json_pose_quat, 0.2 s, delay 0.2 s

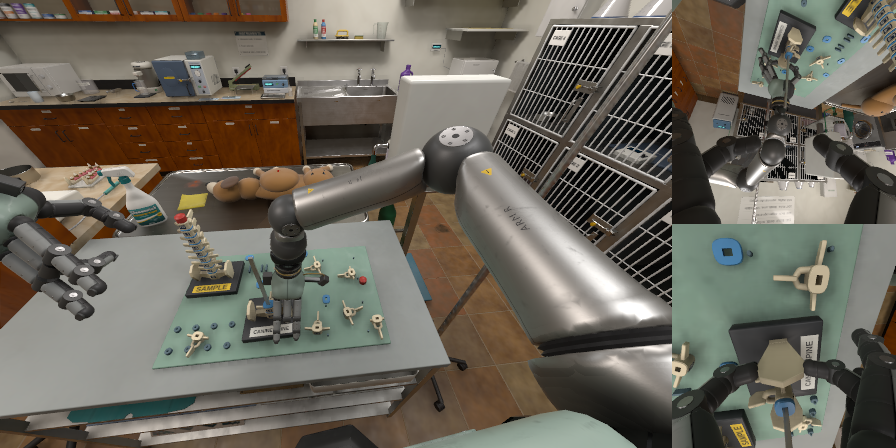R 453 58 71, -7 14 -99, -100 6 8, 40, tips 0 -33 130, 23 78 145, 0 25 131, -23 83 143. L 417 259 392, 16 -68 -72, 97 24 -1, 52, tips 0 40 138, 23 -100 132, 0 -30 131, -23 -103 129. Base. Camera 137 -12 636, 73 -14 -67, -18 -98 0
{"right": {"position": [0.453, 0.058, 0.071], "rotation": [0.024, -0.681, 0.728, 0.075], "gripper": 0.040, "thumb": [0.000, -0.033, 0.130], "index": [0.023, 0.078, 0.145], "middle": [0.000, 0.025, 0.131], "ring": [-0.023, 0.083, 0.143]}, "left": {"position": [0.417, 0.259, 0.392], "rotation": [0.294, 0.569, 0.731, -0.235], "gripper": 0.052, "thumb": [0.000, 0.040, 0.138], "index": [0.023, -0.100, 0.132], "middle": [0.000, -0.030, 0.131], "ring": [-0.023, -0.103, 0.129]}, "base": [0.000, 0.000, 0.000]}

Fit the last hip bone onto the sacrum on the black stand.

{"right": {"position": [0.453, 0.059, 0.066], "gripper": 0.026, "thumb": [0.000, -0.029, 0.129], "middle": [0.000, 0.018, 0.128], "ring": [-0.023, 0.088, 0.139]}, "left": {"gripper": 0.046, "thumb": [0.000, 0.036, 0.132], "index": [0.023, -0.103, 0.129], "middle": [0.000, -0.028, 0.131]}, "base": [0.000, 0.000, 0.001]}
